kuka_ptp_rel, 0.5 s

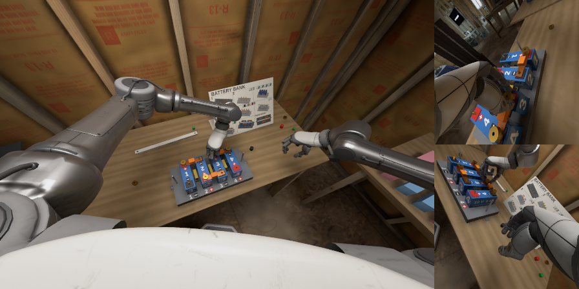R joints 24 77 -46 127 70 -41 -5, 505 -301 194, 1 0 -100, 55 83 1, 29, tips 15 28 134, 26 73 135, 7 73 135, -11 44 71. L joints 74 25 -90 86 109 -92 -127, 514 61 127, -1 0 -100, 94 -33 -1, 19, tips 15 -31 134, 25 -66 134, 4 -67 135, -11 -47 60. Torso joints 924. Base. Head 5 55. Camera 128 5 761, 57 5 -82, 9 -100 0

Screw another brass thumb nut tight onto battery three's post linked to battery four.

R: PTP_REL {A1 0.08, A2 -0.10, A3 -0.03, A4 0.02, A5 -0.13, A6 -0.13, A7 0.14}
R: GRIP(28.5)
L: PTP_REL {A1 -0.03, A2 0.05, A3 0.04, A4 0.04, A5 -0.02, A6 -0.01, A7 -0.02}
L: GRIP(25.8)
L: SET_thumb({thumb_x -0.8, thumb_y 4.7, thumb_z 0.0})
L: SET_index({index_x -0.1, index_y -2.4, index_z 1.4})
L: SET_middle({middle_x 0.0, middle_y -3.2, middle_z 0.5})
